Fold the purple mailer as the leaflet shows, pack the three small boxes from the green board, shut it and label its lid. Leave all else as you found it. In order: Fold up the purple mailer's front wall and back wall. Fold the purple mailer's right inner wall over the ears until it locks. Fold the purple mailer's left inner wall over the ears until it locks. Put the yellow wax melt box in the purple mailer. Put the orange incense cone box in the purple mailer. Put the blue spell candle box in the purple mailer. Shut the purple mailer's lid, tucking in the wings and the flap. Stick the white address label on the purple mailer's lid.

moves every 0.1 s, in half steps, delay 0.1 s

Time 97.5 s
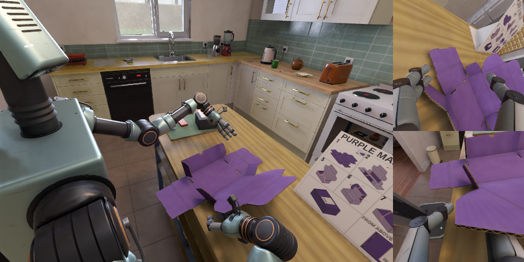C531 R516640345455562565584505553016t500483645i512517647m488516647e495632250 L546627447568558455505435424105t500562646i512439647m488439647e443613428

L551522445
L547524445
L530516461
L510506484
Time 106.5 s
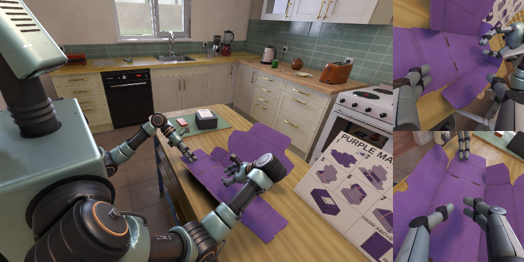C531 R532641392457571556560476577017t500483645i512517647m488517647e498633318 L497641420568559456508435425105t500562646i512439647m488440647e397646412

hold
R494524512 Lm500490498
R491550522500498500500
R492556520
R495544509
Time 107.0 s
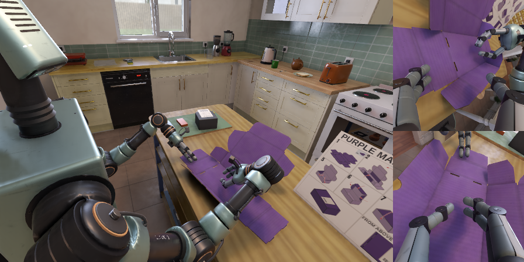C531 R531646394456571556559476577017t500483645i512517647m488517647e496634319 L497641420568559456508435425105t500562646i512439647m488440647e397646412

R496536502 L499500498
R497530499 L496494497
R501532497m500498499 L488484497502502495500
Rt500496502 L475478494508506485500
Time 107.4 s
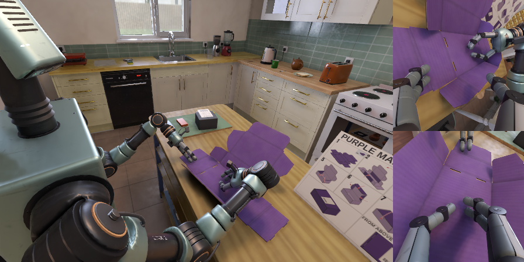C531 R530652396457570557558474577015t500486644i512517647m488518647e495635319 L497641420568559456508434425107t500562646i512439647m488436646e397646412

Rt500495503 L452492487518512467500m500503500
Rt500494503m500495499 L432512479525516455500m500507501
Rt500493504m500493500 L421522473529518449500m500507502
Rt500492504 L425522472529520449500m500505501
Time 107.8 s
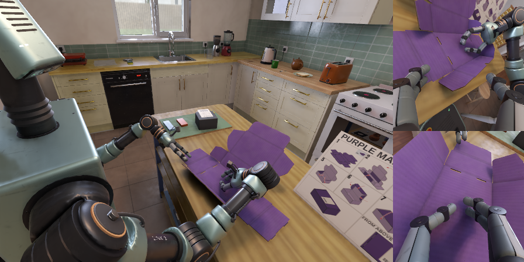C531 R531652396456570557558474577014t500487643i512517647m488520647e495635318 L487639417576549457490444418108t500562645i512439647m488434645e376644415

Rt500490504m500492499 L438526472528518451500
Rm500491498 L450530470529516455500
Rt500489504m500491498 L463534464530514457500
Rt500488505m500490498 L473538457531514459500
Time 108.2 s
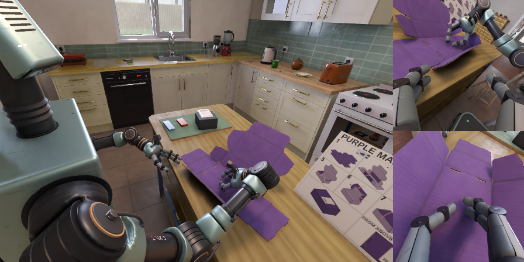C531 R531652396457570557558473577014t500487644i512517647m488520647e495635318 L473644411584530455464471412106t500562645i512439647m488439646e348631416

Rt500488505m500490498 L493532452527510467500
Rt500487505m500489498 L510520451520508477500
R498532496t500486505m500489497 L529508458512506488500
Rt500486505m500489497 L542498467
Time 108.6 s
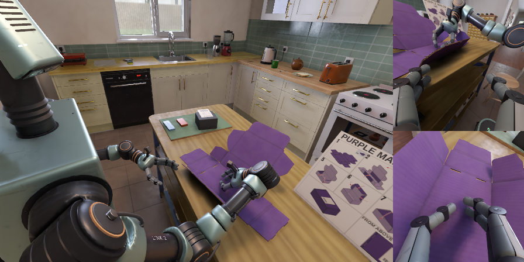C531 R531651396457570557558474577014t500486644i512517647m488519648e495634319 L470650401587518454453497412106t500562645i512439647m488439646e346636400

Rt500485504m500488496 L550492494501504502500
L554490521502506504500
Rt500484505 L556488533500512509500
Rt500483505m500489496 L558480528495518513500
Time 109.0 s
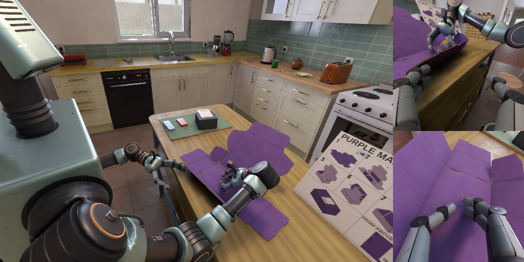C531 R531651396457570557558473577014t500486644i512517647m488517647e495634319 L479649399585518451450500413105t500562645i512440647m488439646e359645392

Rm500489496 L542484518496514511500
Rt500482505 Li500498499
L504498500
Rt500482505m500493498
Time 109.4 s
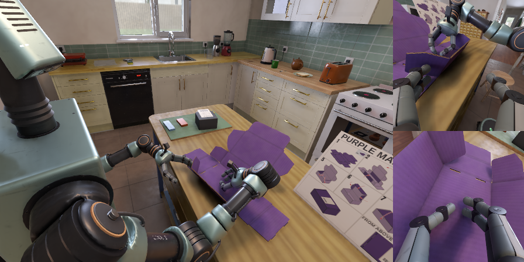C531 R531651396457570557558474577013t500485644i512517647m488513646e495634319 L487646403580522444443495418105t500562646i512440647m488439646e372648398

Rm500494498 L504498500i500498500
L519490493492502511500
Rm500495499 L536478483484506523500i500498500
Rt500481505m500496499 L543474469482506531500
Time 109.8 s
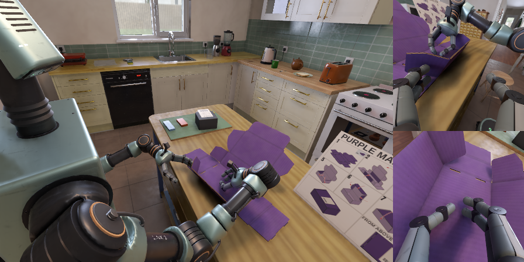C531 R531651396457570557558474577013t500485644i512517647m488513646e495634319 L488646402579523443443492418106t500562646i512439646m488439646e375649398

L538478460482504531500
Rm500497499 L523488469488504521500
Rm500498500 L509496487495502509500i500501501
Li500502500m500502501
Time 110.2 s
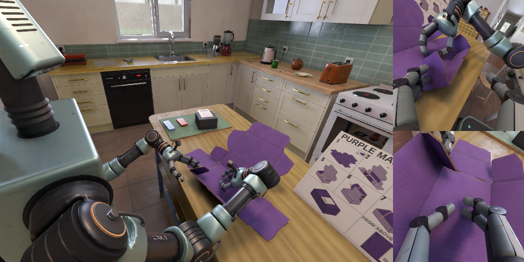C531 R531651396457570557558474577013t500485644i512517647m488513646e495634319 L495641395572530438444472422107t500562646i512437646m488437646e390651392

Rm500499500
Rt500481506 L501500502i500501500m500503501
Rm500500501 L492490539493496512500
Rm500501501 L479474585485492525500m500504501
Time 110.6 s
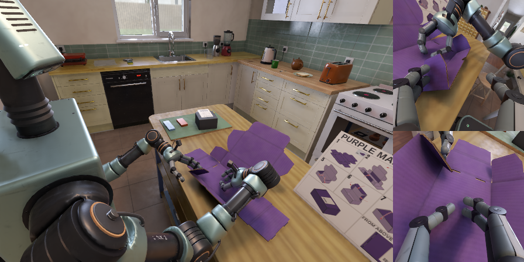C531 R531651396457570557558474577013t500485644i512517647m488513646e495634319 L495641395572531437444471422106t500562646i512439646m488437646e391651392

L484466616479490530500m500502500
Rt500480505m500501501 L505466622476490529500m500499500
Rm500502501 L536472618474496524500m500499500
Rt500479505 L558480612473502517500
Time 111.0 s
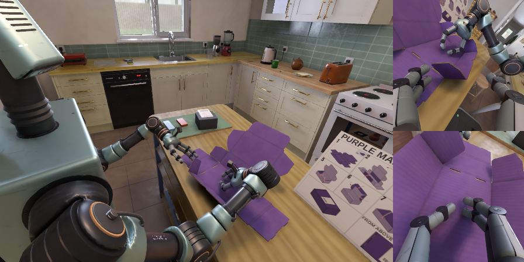C531 R531651396457570557559474577013t500485645i512517647m488513646e495634319 L492635416569536437457451424105t500562646i512439647m488440647e387644418

Rm500503501 L568490592474506510500
L566498568478510504500
Rm500504502 L564506551480512501500
Rm500505502 L563512525485512501500
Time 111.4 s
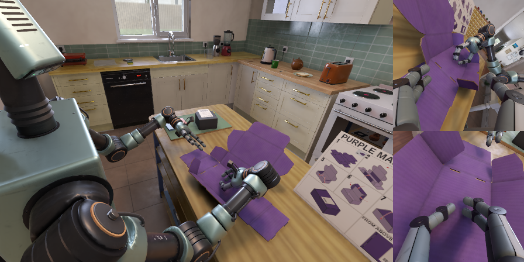C531 R531651396457570557558474577013t500485645i512517647m488513646e495634319 L504632435563529428458434437105t500562646i512439647m488439647e408635429

L565522498490510498500
Rm500506502 L556520473496506500500
Rt500479505 L537510460499502503500
Rm500507502 L522494449501494511500
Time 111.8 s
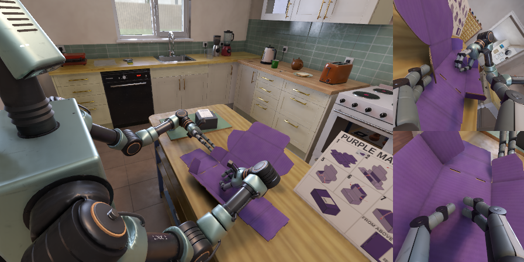C531 R531651396456570557558474577013t500485645i512517647m488514646e495634319 L516635436557521421453430447105t500562646i512439647m488439647e424628430

L518480440503488521500
L524476438509484524500
Rt500478505 L533482440513486523500
L541492447513490518500
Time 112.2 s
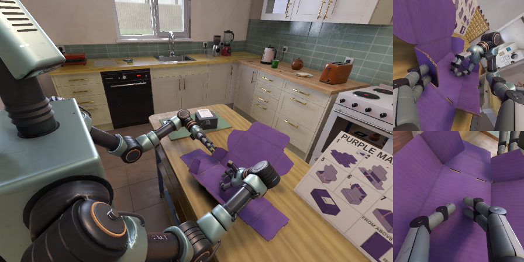C531 R531651396456570557559474577014t500486644i512517647m488517647e495634319 L521632425560531426465427441106t500562646i512437646m488439647e425633421

L543502455513496514500i500503501
Rm500502501 L525502488507500510500
Rt500478505 L501496526502500508500i500504501
L482494560495496504500
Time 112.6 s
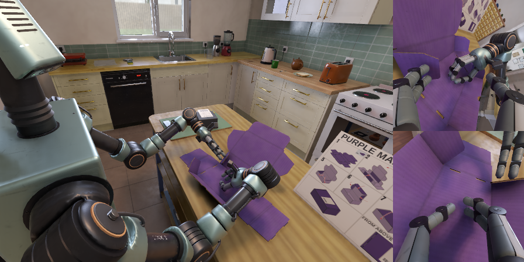C531 R531651396456570557559474577015t500485644i512517647m488518647e495634319 L528632417559543432476429434106t500562646i512438647m488439647e432633414

R496532495496500500500m500501501 L473496577491496504500
L487510579486496502500i500499500
L510522577479494501500
Rm500501501 L533532555474494497500
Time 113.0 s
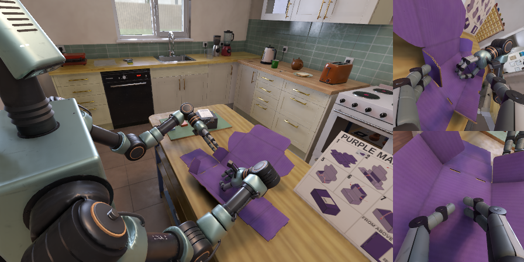C531 R531651396457570557558474577015t500485644i512517647m488517647e495634319 L524631431559541431480424438105t500562646i512441647m488439647e429628425

L546534531475494494500
Rm500501501 L542528513480496494500
L521514503
Rm500500501
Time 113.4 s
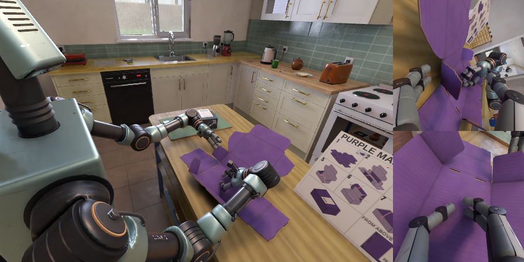C531 R531651396456570557558474577015t500484644i512517647m488517647e495634319 L531637439563526427479415452105t500562646i512440647m488439647e435619430

Rt500479506
hold
hold
L503502501
L504504500
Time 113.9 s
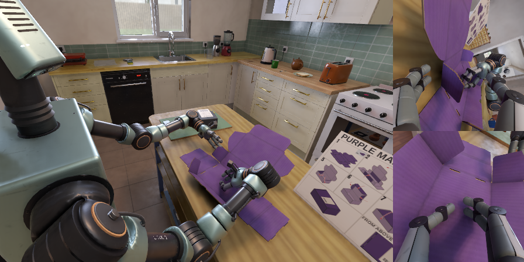C531 R531651396457570557558474577015t500485644i512517647m488517647e495634319 L532637439563526427479415452105t500562646i512440647m488439647e436619430

Rm500499500 L506504499
hold
hold
L503498496t500501500i500498500m500499500
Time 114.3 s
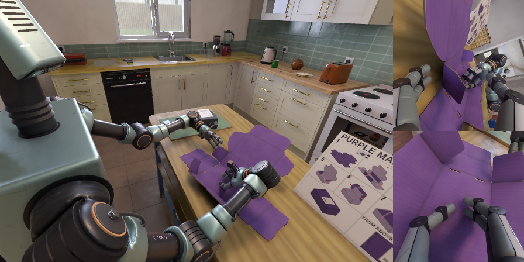C531 R531651396457570557558474577015t500485644i512517647m488517647e495634319 L533638439563526427479415452105t500562646i512440647m488439647e436618430

Rm500499499 L515496480t500510500i500490500m500490500
L526494461499500498500t500516498i500482497m500482497
L527494454498502496500t500522492i500477491m500477491
L520492457498504492500t500524487i500475486m500475486
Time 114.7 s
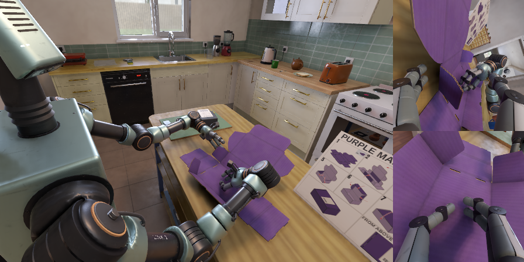C531 R531651396456570557558474577015t500485644i512517647m488517647e495634319 L535637435563525427479415452125t500571645i512430647m488429646e437619428

L504492467500510487500t500525482i500475484m500471481
L490492474499516480500t500518486m500472481
Rm500498500 L476494483500520476500t500508492m500475481
L468498489500522471500m500479482
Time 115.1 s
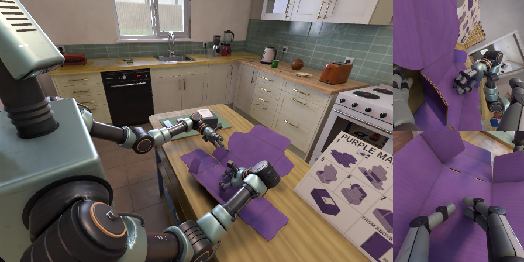C531 R531651396456570557558474577015t500485644i512517647m488517647e495634319 L536634428560520423467418454126t500600628i512401631m488407635e439621425

L463500493501522471500m500484483
Rm500497499 L463498493504520471500
L466500490508518474500
L469500486510516475500m500502502
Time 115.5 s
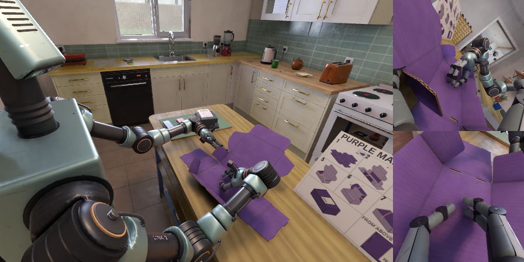C531 R531651396456570557558474577015t500485644i512517647m488517647e495634319 L529633425551510415445428459126t500601626i512399630m488389620e438621426

L473504484511512477500m500507507
L473506486511512477500i500498499m500507507
L476508487513514476500m500504503
L477510489514514478500m500496497
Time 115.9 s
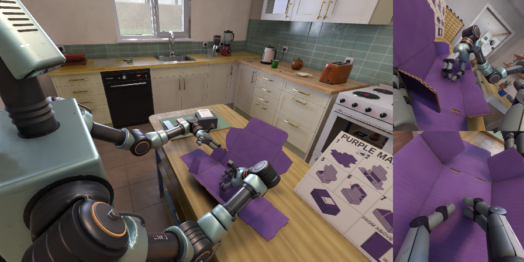C531 R531651396456570557558474577014t500485644i512517647m488516646e495634319 L522633422544509411429442459126t500601626i512397628m488397629e435624425

L477514489516516477500i500501501m500496495
L480518490517518476500i500502501m500496495
L480518492517518476500i500503502m500498496
Rm500497500 L481520493519518475500i500504503m500499497
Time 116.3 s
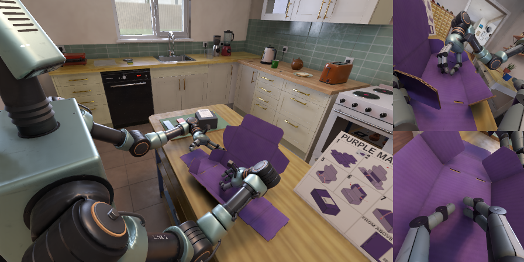C531 R531651396456570556558474577014t500485644i512517647m488516646e495634319 L517636420536512408416461462126t500601626i512395626m488396628e435625424

L484522494521516474500m500499496
L488526494523514474500m500498494
L492530493524508471500m500495492
L497532493525502468500m500494490
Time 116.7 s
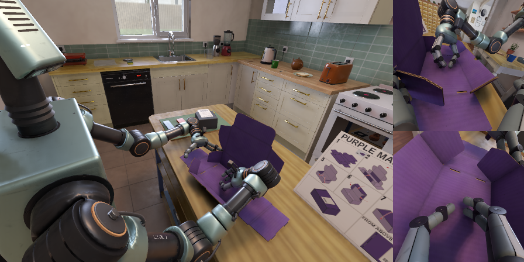C531 R531651396456570557558474577015t500485644i512517647m488516647e495634319 L514641420530520407408482466126t500601626i512398629m488397629e434625424

L503534488523490469500m500498496
L509534482519478471500m500500499
Rt500479505m500498499 L519526471511462477500m500501500
L528516465504452485500m500500499
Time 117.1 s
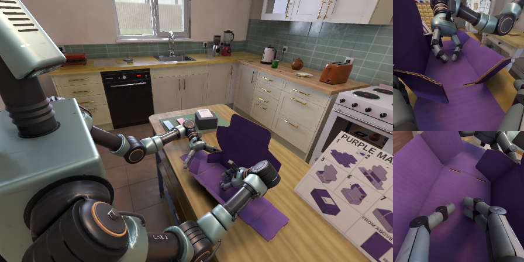C531 R531651396456570557558474577015t500485645i512517647m488516647e495634319 L514648418541528413409509460126t500601626i512398629m488397629e427633420

L520506473498464492500
Lm500494494
Lm500494493
Lm500494493
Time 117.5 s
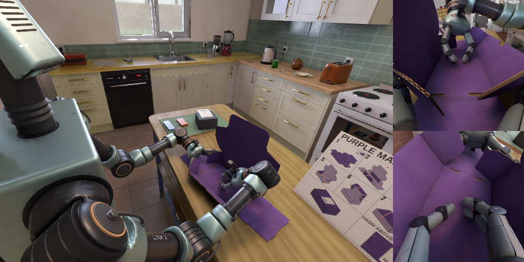C531 R531651396456570556558474577015t500485644i512517647m488516646e496634319 L518649413563525426422517439126t500601626i512398629m488399630e418642410

Li500500499m500499498
Li500500499
Rt500480505m500499500 L504500498499502503500t500496504i500499500m500505502
L504494500495502509500t500488510i500498499m500499498
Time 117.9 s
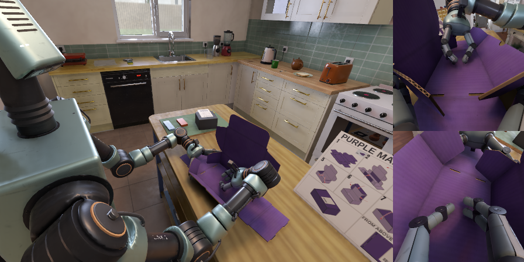C531 R531651396456570556558475577015t500484644i512517647m488515646e496634319 L518649413563525426422517439126t500601626i512400630m488399631e418642410

L507488501490502516500t500488510
L507484506488502517500t500499500i500508506m500500499
L507482506486502518500t500504497i500509507
L505484506488500517500t500501499i500511508m500505504
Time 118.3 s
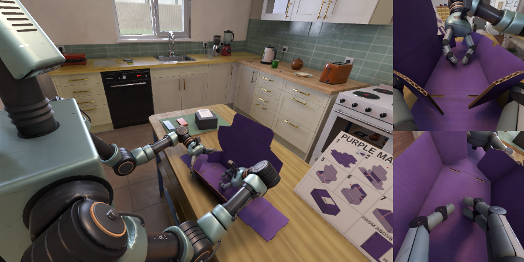C531 R531651396456570556558474577015t500484644i512517647m488515646e496634319 L518648414560525424420507440126t500594633i512397628m488400630e420640412

Rt500481505m500500501 L505488506491500513500i500507505m500504503
L505492506494500510500t500496503i500504503
L503494505496500506500
L502498504497500504500t500496503
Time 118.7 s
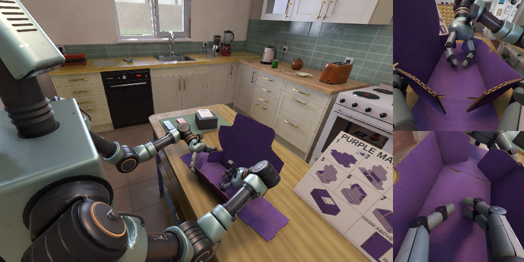C531 R531651396456570556558474577015t500484644i512517647m488515646e496634319 L519645415557525422420496440126t500597630i512403632m488404633e422638414

Rm500501500 L501498502t500496503i500503502m500502501
Rt500482505 Lt500496503
Lt500495503i500505503m500503502
Lt500495503i500506503m500503502
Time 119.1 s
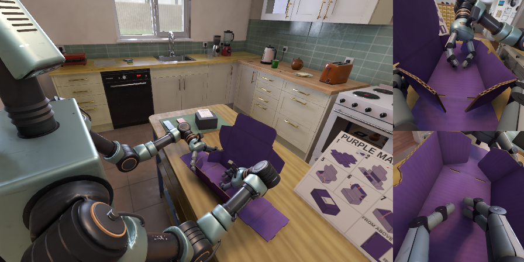C531 R531651396456570557558474577015t500484644i512517647m488515646e495634319 L519645416557525422420494440126t500595632i512403632m488406634e422638415

Rt500482506 Lt500494504i500506504m500504502
Rm500501501 Lt500494504i500506504m500504502
Lt500492506i500508505m500506503
Lt500492505m500506503
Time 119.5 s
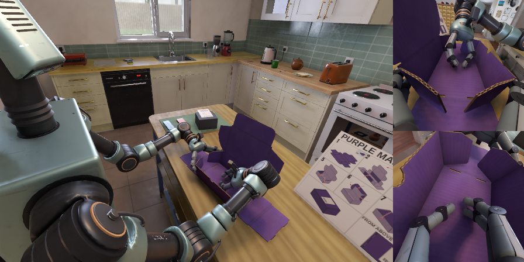C531 R531651396456570556558474577014t500485644i512517647m488516646e495634319 L518644416557525421420494440126t500592634i512406634m488410637e422638415

Lt500492505i500508505m500507504
Lt500491505i500509505m500510505
Lt500491505i500509504m500511505
Lt500491505i500508504m500512505
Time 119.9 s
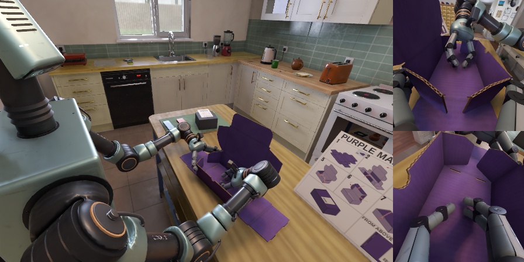C531 R531651396456570556558474577014t500485644i512517647m488516647e496634319 L518644416557525422420494440126t500586638i512411637m488415639e422638415

Lt500491504i500507503m500512505
Lt500491504m500513506
Lt500492504i500505503m500514506
Rt500482505 Lt500492504i500504502m500515506
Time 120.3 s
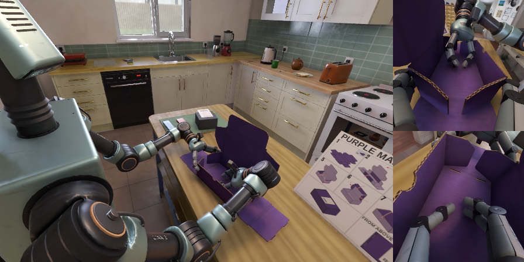C531 R531651396456570556558474577014t500485645i512517647m488516647e496634319 L518644416557525422420494440126t500580641i512419640m488420641e422638415

Lt500491504i500509504m500513505
Lt500490505i500504504m500511505
Lt500489505i500509506m500498499
Lt500487506i500509506m500497499
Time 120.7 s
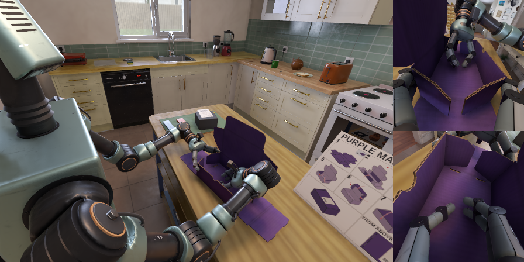C531 R531651396456570556558474577014t500485644i512517647m488516647e496634319 L518644416557525422420494440126t500580641i512422643m488422642e422638415

Lt500486506i500509506m500497498
Rm500501501 Lt500485506i500509506m500499499
Li500511506m500502500
Li500516507m500505501
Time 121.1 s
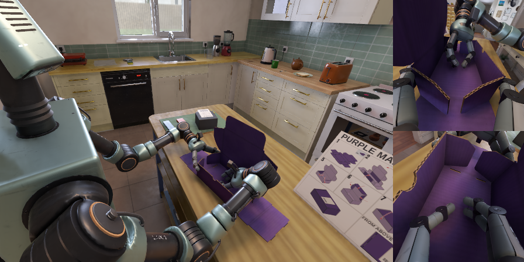C531 R531651396456570556558474577014t500485644i512517647m488516647e496634319 L518644416557525422420494440126t500578643i512416643m488418640e422638415

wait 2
Lm500502502
Li500514506m500503503
Lm500506505
Lm500507505
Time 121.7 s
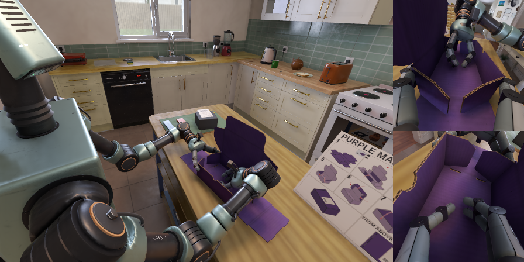C531 R531651396457570556558474577014t500485644i512517647m488516647e496634319 L518644416557525422420494440126t500578643i512418643m488419641e422638415

Lm500508505
R496526497 L505504496m500510504
R496518497m500502501 L502504499
R496508497m500502500 L500504500
R496498495
